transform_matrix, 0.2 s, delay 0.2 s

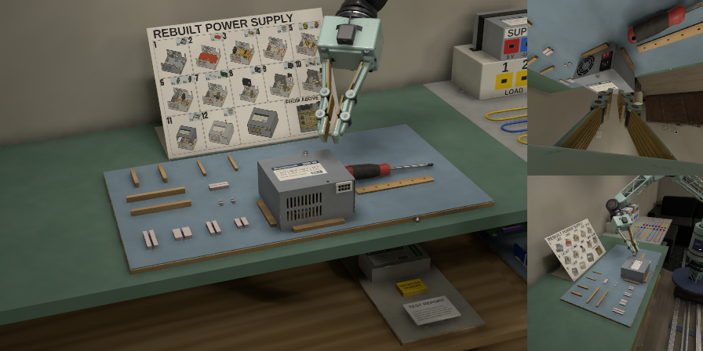R 1000 -18 155, 9 79 -60, -99 11 1, 14. Base. Camera 803 1435 816, 20 -86 -46, -98 -21 -3
matrix: -0.073 -0.993 0.088 1.000 -0.598 0.114 0.793 -0.018 -0.798 0.005 -0.603 0.155; gripper: 0.014
base: 0.000 0.000 0.000

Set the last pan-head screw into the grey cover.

matrix: 0.152 -0.984 -0.087 0.909 -0.868 -0.175 0.464 0.021 -0.472 0.005 -0.882 0.116
